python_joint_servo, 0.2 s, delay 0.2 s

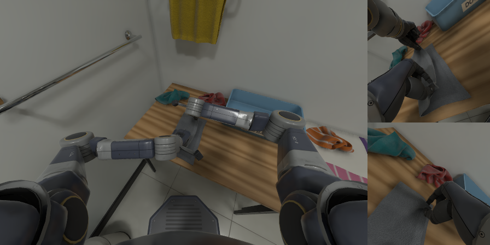R joints 20 72 -93 84 32 -85 91, 572 -76 71, 5 -2 -100, 93 -37 5, 0, tips 15 37 123, 16 57 124, 7 45 62, -10 43 56, -22 42 51. L joints 29 59 -101 118 20 -81 70, 391 -4 71, 5 -2 -100, -93 37 -6, 0, tips 15 -39 123, 16 -56 125, 7 -45 62, -10 -43 56, -22 -42 51. Torso joints 503. Base. Head 0 52. Camera 109 0 617, 61 0 -79, 0 -100 0
right.servo_j([0.341, 1.249, -1.616, 1.466, 0.555, -1.485, 1.587])
right.gripper.move(0.000)
right.move_thumb(0.015, 0.037, 0.123)
right.move_index(0.016, 0.057, 0.124)
right.move_middle(0.007, 0.045, 0.062)
right.move_ring(-0.010, 0.043, 0.056)
right.move_little(-0.022, 0.042, 0.051)
left.servo_j([0.510, 1.032, -1.768, 2.061, 0.350, -1.407, 1.217])
left.gripper.move(0.000)
left.move_thumb(0.015, -0.039, 0.123)
left.move_index(0.016, -0.056, 0.125)
left.move_middle(0.007, -0.045, 0.062)
left.move_ring(-0.010, -0.043, 0.056)
left.move_little(-0.022, -0.042, 0.051)
torso.move(0.503)
base.move(0.000, 0.000, 0.000)
head.move(0.000, 0.908)

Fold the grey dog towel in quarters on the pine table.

right.servo_j([0.450, 1.197, -1.678, 1.525, 0.496, -1.424, 1.579])
right.move_thumb(0.016, 0.043, 0.121)
right.move_index(0.017, 0.051, 0.122)
right.move_middle(0.006, 0.045, 0.063)
right.move_ring(-0.011, 0.043, 0.056)
right.move_little(-0.022, 0.041, 0.051)
left.servo_j([0.377, 0.965, -1.788, 1.981, 0.261, -1.442, 1.308])
left.move_thumb(0.016, -0.047, 0.120)
left.move_index(0.018, -0.047, 0.121)
left.move_middle(0.007, -0.045, 0.063)
left.move_little(-0.021, -0.041, 0.052)
